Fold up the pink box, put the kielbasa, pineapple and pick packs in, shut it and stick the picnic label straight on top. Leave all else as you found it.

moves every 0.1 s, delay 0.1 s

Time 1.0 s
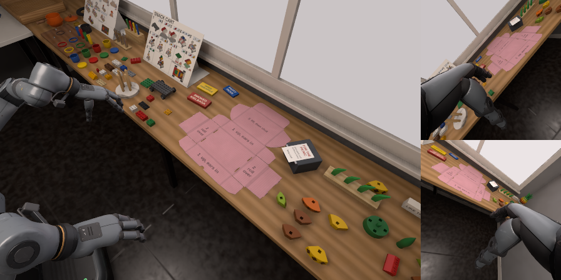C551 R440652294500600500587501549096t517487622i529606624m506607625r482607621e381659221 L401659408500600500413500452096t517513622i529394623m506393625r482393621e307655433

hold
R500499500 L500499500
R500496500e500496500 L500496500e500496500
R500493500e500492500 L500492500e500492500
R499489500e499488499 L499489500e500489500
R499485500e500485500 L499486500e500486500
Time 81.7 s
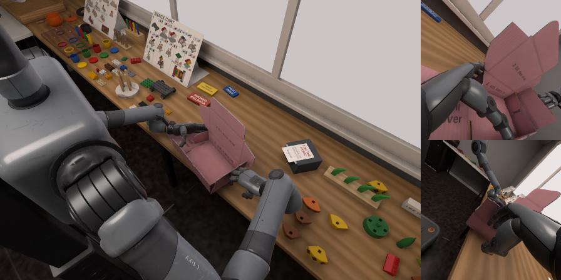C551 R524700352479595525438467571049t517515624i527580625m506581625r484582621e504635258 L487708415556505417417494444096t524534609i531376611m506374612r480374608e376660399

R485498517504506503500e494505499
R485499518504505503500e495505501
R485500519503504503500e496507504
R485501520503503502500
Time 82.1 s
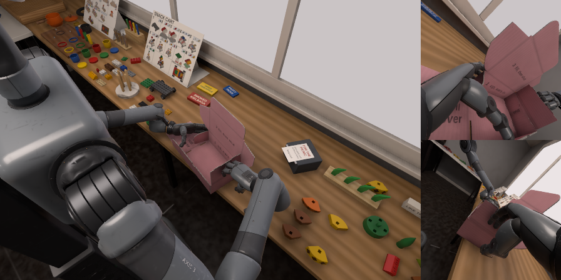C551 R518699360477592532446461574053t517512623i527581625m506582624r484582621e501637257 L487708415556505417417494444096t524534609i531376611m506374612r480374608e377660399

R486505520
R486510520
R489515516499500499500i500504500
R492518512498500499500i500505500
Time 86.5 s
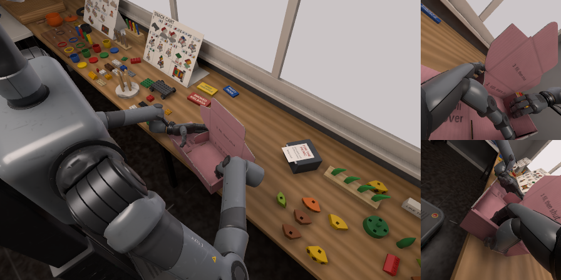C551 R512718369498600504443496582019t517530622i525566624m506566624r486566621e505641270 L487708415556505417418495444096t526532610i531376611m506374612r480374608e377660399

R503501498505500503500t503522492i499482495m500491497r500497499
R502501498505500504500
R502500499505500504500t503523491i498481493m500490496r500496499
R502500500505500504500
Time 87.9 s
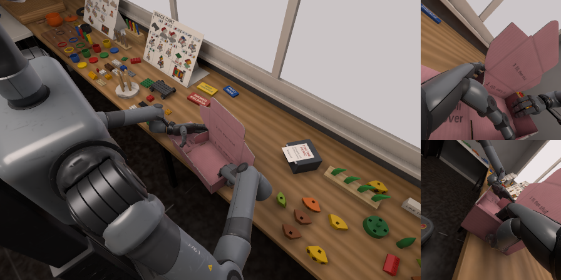C551 R514717368487597520444476580003t516539621i524558624m506559624r486560620e503642267 L487708415556505418418495443096t526533609i531375611m506374612r480374608e377660399

R498504503490500493500
R498504504489500492500
R498506504488500492500
R498508504488500491500t505528486m500491496
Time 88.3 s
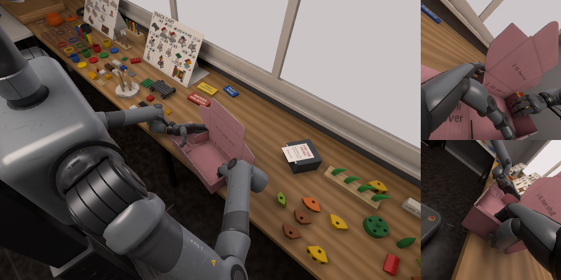C551 R513718368496600507443492582003t516538621i524557624m506558623r486559620e505641269 L487708415556505418418495443096t526533610i531375611m506374612r480374608e377660399

R498509503488500492500
R499509502492500495500
hold
R500509501
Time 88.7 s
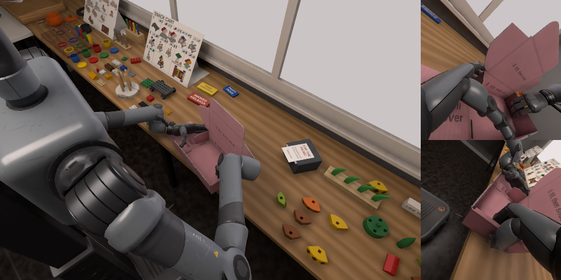C551 R513718369505600494443508582003t516537621i524556623m506557622r486558620e507641273 L487708415556505418418495443096t526533610i531375611m506374612r480374608e377660399

hold
Rt503523490i499487494m500495498r500498500
R501506500501500501500t501508497i500495498m500498499r500499500
R501501499502500502500t500499500i500501500m500501500r500501500
R501491499i500502500m500502500r500502500
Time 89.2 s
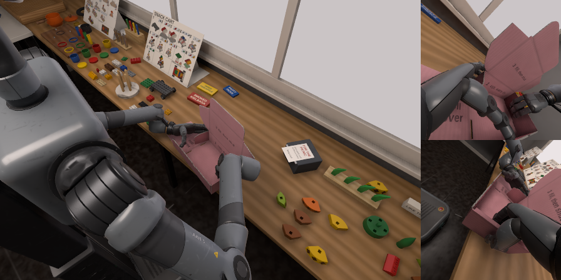C551 R513718369504600495443506582005t516536622i524557623m506557622r486558620e507641273 L487708415556505418418495443096t526533610i531376611m506374612r480374608e377660399

R501479500500500501500t500499500i500502500m500502500r500503500
R502468501499500503500t500498500i500502500m500502500r500503500 Lt490502499i501496497m500497497r500497497
R502465500497500505500t500494500i501506500m500506500r499506500
R505472496496500505500t500491501i501510501m500510501r499509501 Lt490502498
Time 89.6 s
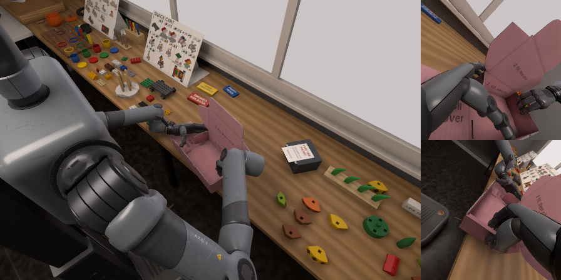C551 R513708369501600495442505582010t516533622i525560624m506560623r486561620e509638270 L487708415556505418418495443096t527533610i531374610m506373611r480372607e376660399

R508481492496500504500t500492502m500508502 Lt492503497i500498498
R507492492498500503500t501494502m500505502 Lt491503497
R506500493m500502501r500502500 Lt489503496
R503506496i500501500 Lt488503496
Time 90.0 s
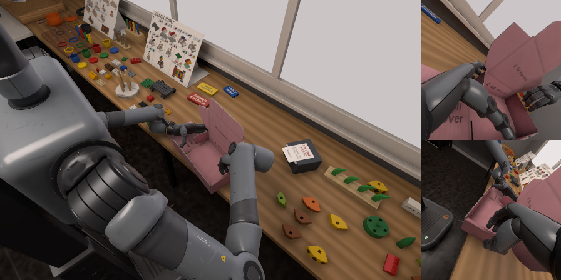C551 R516701366496599491442505581028t516525623i526569625m506569624r485569621e512634269 L488708415557505418418495443096t527534609i532372608m506371609r480371605e377660398

R501509499r500501500 Lt486503496
R501510500 Lt485503496
R501511499499500500500 Lt484503496
R501511499m500503501 Lt483503495
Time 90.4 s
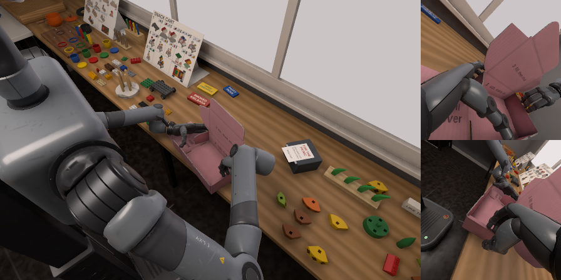C551 R516703365495600492442504581028t517524624i526569624m506568624r485570621e511634269 L488708415557505418418495443096t525535608i532371607m506371609r480371605e377660398

Ri500502501 Lt482503495
Rm500504502 Lt480503494
R502510498m500505503 L498506503502501498500t479503494
Ri500503502
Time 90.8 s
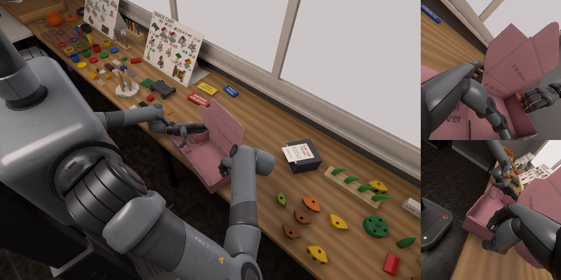C551 R516703365495600492442503581028t517524624i525568624m506568623r485570621e511635269 L488707414557505418418494443096t522535608i532371607m506371609r480371605e376660398

Rm500506503
R502513498i500504502
R502516498i500504501m500506503
R502518498m500507503 Lt481503494
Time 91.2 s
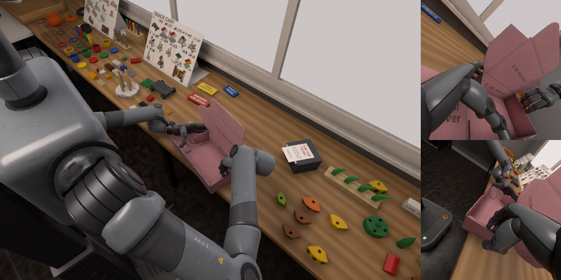C551 R516703365495600493442503581028t517524624i525569625m506568624r485570621e511635269 L488707414557505418418494443096t520535608i532371607m506371609r480371605e376660399

R503519497 L498508503
R503519497i500505501m500509504 Lt482503493
Ri501506501
Rm500510504 Lt482504492
Ri501507501
Rt500498500i501509501m500513505r500502500 L499507504502501498500t482506491i500499499m500498498r500499499
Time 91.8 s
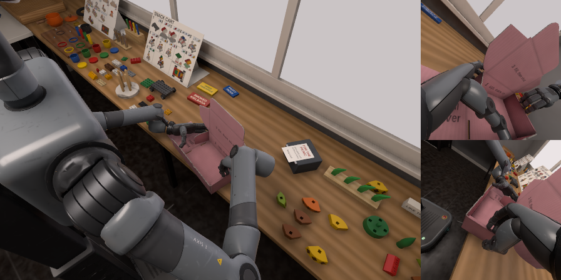C551 R516703365495600494442502581028t517524624i525568624m506568623r485570621e511635269 L487707414557505418418494443096t520535608i532371607m506371609r480371605e376660399

R504515496t500492500i501516501m500520504r499508500 L500502505498501504500
R504510495t500487500i502523500m500526504r499513500 L501497508494501509500t483506491r500499499
R504503495t500483500i503529499m500530503r499515500 L500496519495501510500t488506492
R503495497t500483499i501514499m500536501r499516500 L498496528499501508500t494506493
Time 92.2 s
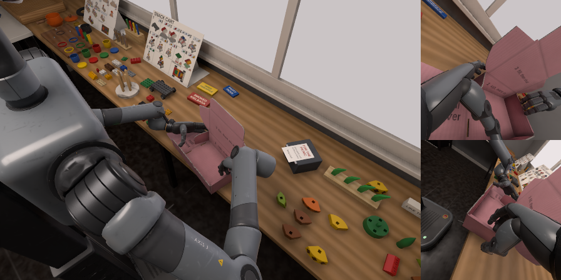C551 R517703363495600493442503581049t517515624i527586625m506574623r484580621e511634268 L487706416556506417419481444096t504535605i532370607m506369607r480370604e373659401

R501489499i500503500m500537497 L491501526508506501500t510503499
R498485502t500494500m500519496 L484507520516512494500t513502501
R488488514500501500500t500498500m500493500 L480510516518514492500t513502501
R478496527i500498500m500482502 L480510516518514492500
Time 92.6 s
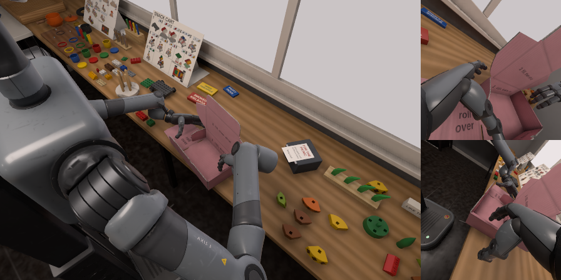C551 R517698364495599491442505582087t517501623i528594625m506614622r483593621e512632267 L482708427547518414414489451096t513537606i532370606m506369607r480369604e374656409

R473500533501501500500i500499500m500482502 L480510518519514492500
R473502533501501500500 L482510518519515492500
R473506531501502501500m500496500 L483509517519515493500
R474512528500503503500 L483507516519515494500
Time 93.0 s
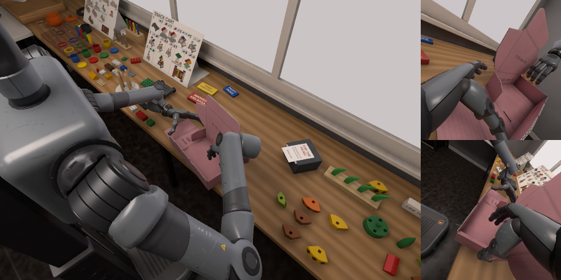C551 R507698376495600492443504582076t517501623i528593624m506595625r483593621e511637276 L474712434534535413406510468096t517537606i532370606m506369607r480369604e381654415

R478522522500504504500 L482503516519515496500
R479531517500504504500 L483500517520515498500
R479531513499504504500 L483497517520515499500
R476527511497504505500 L482495515520515499500
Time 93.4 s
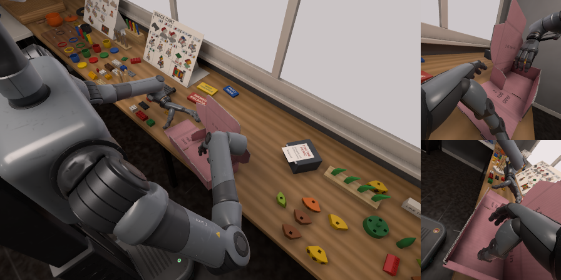C551 R495709387488599491448502586076t517501623i528593625m506593624r483593621e507644285 L465715442516561423403523498096t517537606i532370606m506369607r480369604e384650422

R474525511496504505500 L483494513520515499500e487489512
R475523510496503505500 L483495511520515499500
R481515503 L483495506520514499500
R488506496 L482495499520512500500
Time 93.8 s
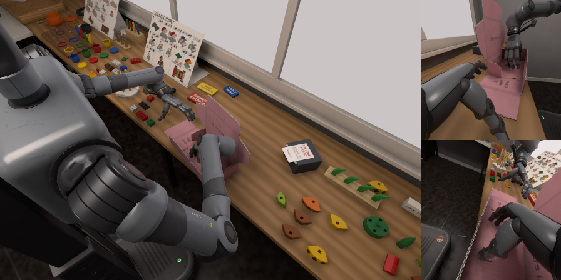C551 R486718392481597486452503588076t517501623i528593625m506593624r483593621e502649293 L458713448504580440405522523096t517537606i532370606m506369607r480369604e379645427

R490502490500497500500 L476494490521511501500
R491500486500493500500 L469494481522510501500
R492500486500492500500 L464495473523509501500
R493500487500492500500 L463495468522509500500
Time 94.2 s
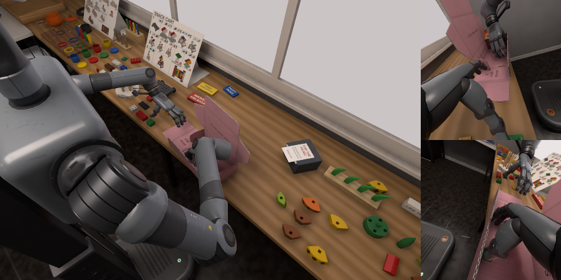C551 R481720387481597485447503585076t517501623i528593625m506593624r483593621e501650291 L445712445495596473412508546096t517537606i532370606m506369607r480369604e361642424

R494500488500491500500 L463495462521510500500
R498500488501491500500 L468495462519508501500
R512500491503493497500 L481497474511505500500
R526501494506494494500
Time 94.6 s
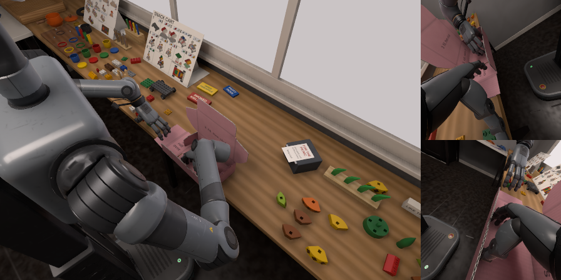C551 R479720383483597483437503578076t517501623i528593625m506593624r483593621e502649289 L431711432493600502417493556096t517537606i532370606m506369607r480369604e338632415

R533502497508495494500 L501500500
R533502497508495494500
R533502496508495493500
R530502495507495493500
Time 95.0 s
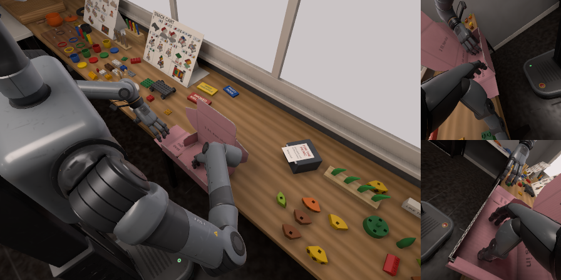C551 R493720381495600495431500572076t517501623i528593625m506593624r483593621e505646285 L430710430493600505418492557096t517537606i532370606m506369607r480369604e336630413

R519507496505497496500
R508511498
R502509499
hold
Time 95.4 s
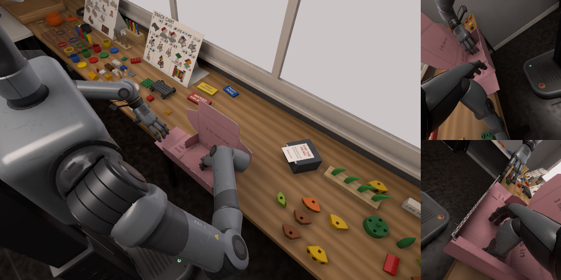C551 R500722380500600501428499569076t517501623i528593625m506593624r483593621e507644283 L429710430493600505418492557096t517537606i532370606m506369607r480369604e336630413

Rt499500500m500500501
hold
hold
hold
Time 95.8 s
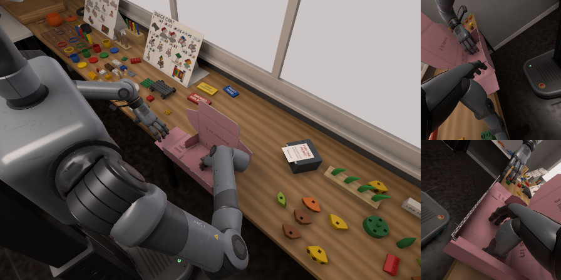C551 R500722380500600501428499569076t517500623i528593625m506593624r483593621e507644283 L429710430493600505418492557096t517537606i532370606m506369607r480369604e336630413

hold
Rm500501502 L502500501
hold
Rt498500500
hold
R501509498498500499500
R501508498 L510502506500501500500
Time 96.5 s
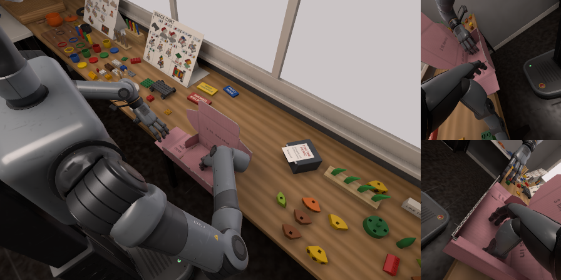C551 R500722380500600502428498569076t517500623i528593625m506593624r483593621e507644283 L429710430493600505418492557096t517537606i532370606m506369607r480369604e337631414

R502507498 L527506516500503500500
R501506499 L539508523500504501500
R501506499 L543508525500503501500
L545509514500502500500
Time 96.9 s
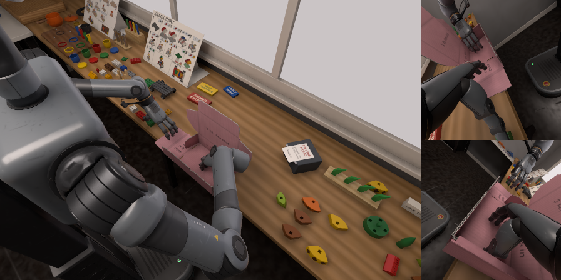C551 R500722380500600502428499569075t516501623i528593625m506593624r483593621e507644283 L441712437493600505421491560096t517537606i532370606m506369607r480369604e346636419

L550511496
Rt500499500 L541512478501501499500
Rt501499500 L519511463502500498500
L504512460504500496500
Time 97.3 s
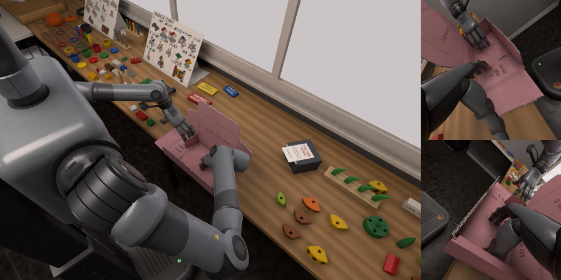C551 R500722380500600502428498569075t516501624i528593625m506593625r483593621e507644283 L459717432493600506422491562096t517537606i532370606m506369607r480369604e363644423

L503513464506500494500
L511512474507500493500
L519509486507500493500
L523507496507501493500
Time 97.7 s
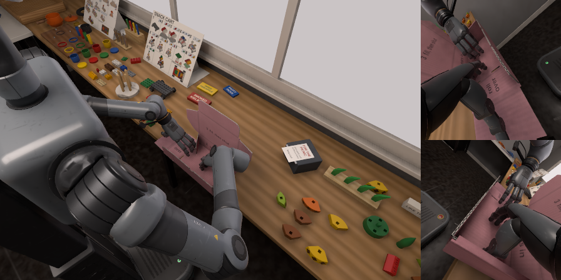C551 R500722380500600502428499569076t517501624i528593625m506593625r483593621e507644283 L462722419502599515421493561096t517537606i532370606m506369607r480370604e359648414

L523505502507501494500
L511491510502500498500r500499499
L491467517494499506500r500498499e495488517
Rm500501501 L472460522489499510500e486479523
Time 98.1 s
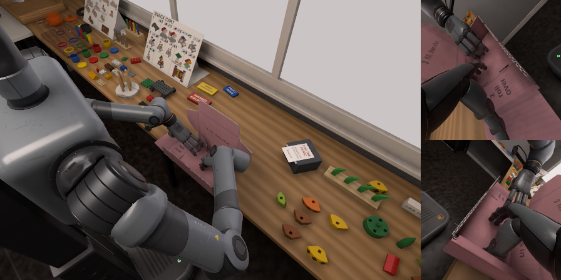C551 R500722380500600502428498569076t517501624i528593625m506593625r483593621e507644283 L468720421507598520421493561096t517537606i532370606m506369607r480370604e363651412

L462471522488500510500e481477521
L456486519491499508500e476478512
L455495517495498505500r500501501e470479501
Rt501499500 L455499511498497502500
